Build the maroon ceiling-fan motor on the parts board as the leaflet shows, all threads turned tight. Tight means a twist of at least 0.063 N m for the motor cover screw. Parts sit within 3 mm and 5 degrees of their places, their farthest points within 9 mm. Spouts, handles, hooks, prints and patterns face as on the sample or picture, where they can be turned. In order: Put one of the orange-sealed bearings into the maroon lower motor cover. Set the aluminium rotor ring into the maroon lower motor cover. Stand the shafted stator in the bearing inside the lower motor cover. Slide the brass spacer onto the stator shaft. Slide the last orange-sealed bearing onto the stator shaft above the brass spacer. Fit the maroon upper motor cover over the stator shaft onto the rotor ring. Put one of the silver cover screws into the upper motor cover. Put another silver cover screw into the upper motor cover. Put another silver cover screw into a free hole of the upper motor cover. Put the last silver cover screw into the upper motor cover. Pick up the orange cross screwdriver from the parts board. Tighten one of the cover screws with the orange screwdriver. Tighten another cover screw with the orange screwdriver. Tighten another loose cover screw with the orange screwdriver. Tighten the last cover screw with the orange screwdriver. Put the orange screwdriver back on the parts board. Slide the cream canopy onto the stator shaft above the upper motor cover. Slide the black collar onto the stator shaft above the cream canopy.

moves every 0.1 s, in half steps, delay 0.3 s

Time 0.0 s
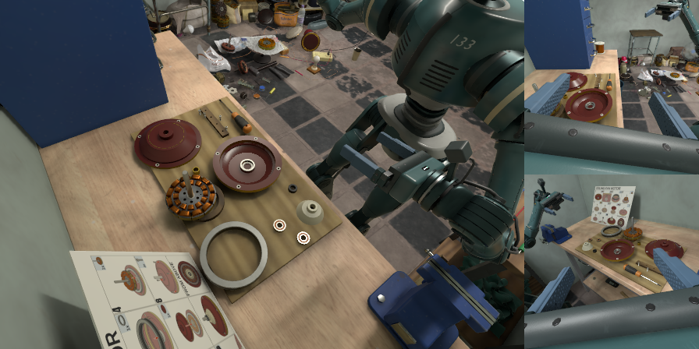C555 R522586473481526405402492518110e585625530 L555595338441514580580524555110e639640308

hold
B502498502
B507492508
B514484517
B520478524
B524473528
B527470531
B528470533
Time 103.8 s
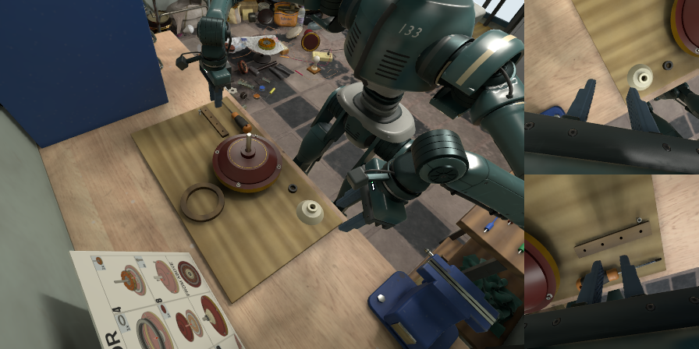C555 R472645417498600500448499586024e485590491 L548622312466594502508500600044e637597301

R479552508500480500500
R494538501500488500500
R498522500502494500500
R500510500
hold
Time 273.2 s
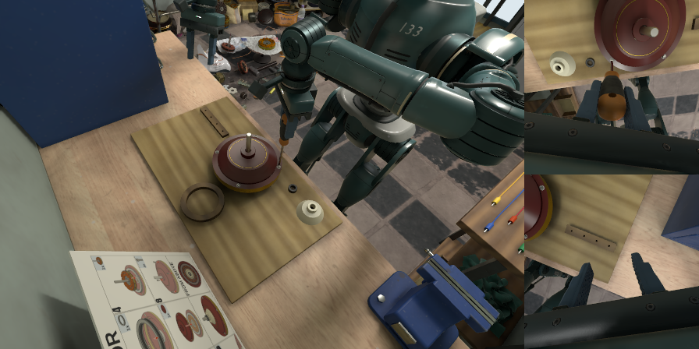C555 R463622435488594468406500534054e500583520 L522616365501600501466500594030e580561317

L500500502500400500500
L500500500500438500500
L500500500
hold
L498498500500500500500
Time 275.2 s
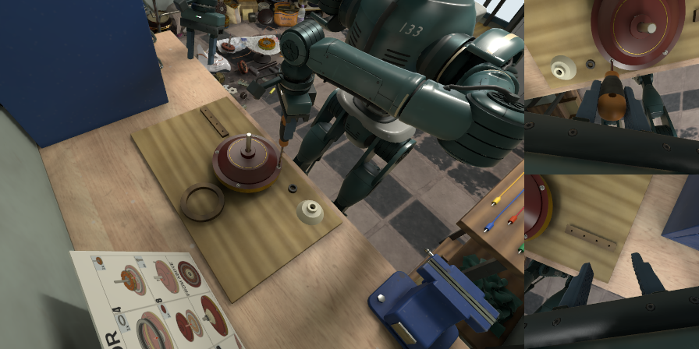C555 R463622435488594468406500534054e500583520 L522618365502600500494500600030e580563317

L500500498500608502500
L498500498500606500500
L498500500498606500500
L498500500498608502500e500502500
L498500498500608502500
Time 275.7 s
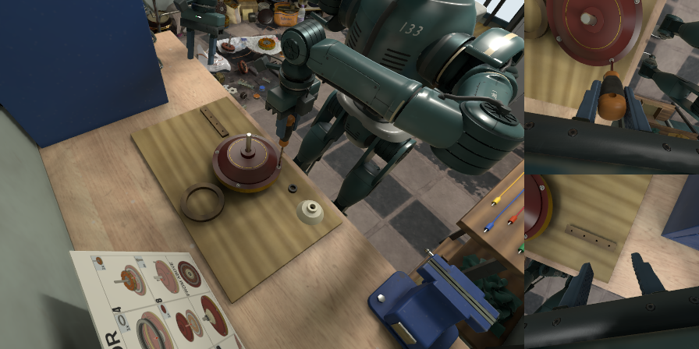C555 R463622435488594468406500534054e500583520 L522618365501600499582500557030e579567316

L498500498500608502500
L498500500500608502500
L498500500498606502500
L498500500498606502500
L498500500500608502500
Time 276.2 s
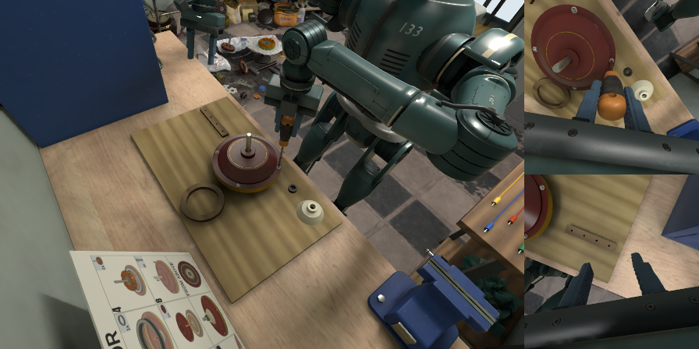C555 R463622435488594468406500534054e500583520 L522618365499600499591500459030e579570315

L498500500500608502500
L498500500500608502500
L498500500500600502500e502502498
L498494500500558502500
L500490500500504502500
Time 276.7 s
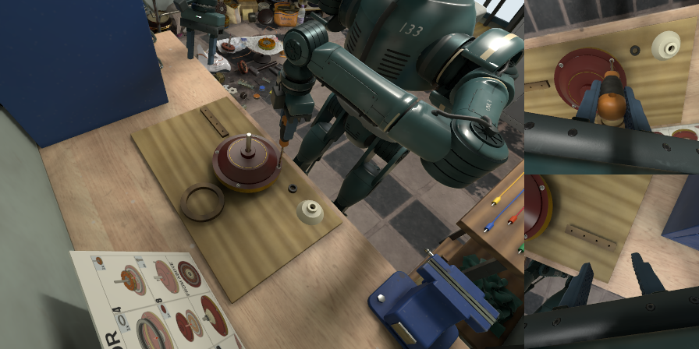C555 R463622435488594468406500534054e500583520 L522618365499600500511500401030e579573315

L500492500500452502500
L500498500500414500500
L500500500500396500500
L500498500500394500500
L500498500500394500500
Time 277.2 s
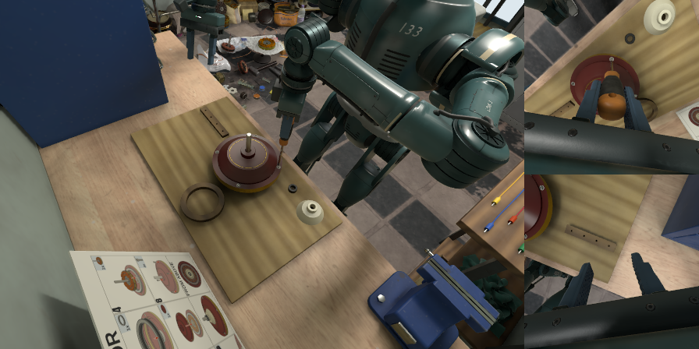C555 R463622435488594468406500534054e500583520 L522616365498600501482500402030e579573315

L500500500500394500500
L502500500500394500500e500482504
L502500500500394500500
L500500500500394500500
L500500500500394500500
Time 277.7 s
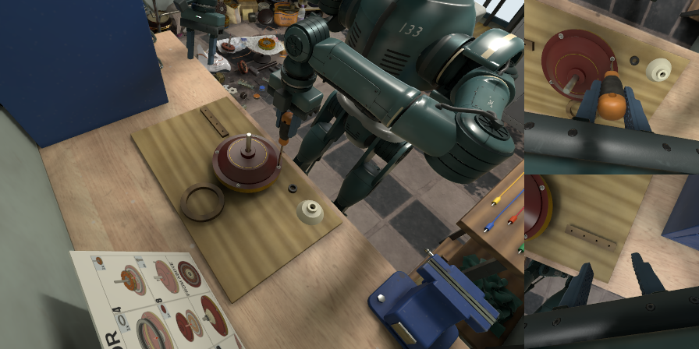C555 R463622435488594468406500534054e500583520 L522616364498600499574500432030e579570315

L500500500500394500500
L500498500500394500500e502482504
L500498500500394500500
L502500500500394500500
L502500500500394500500
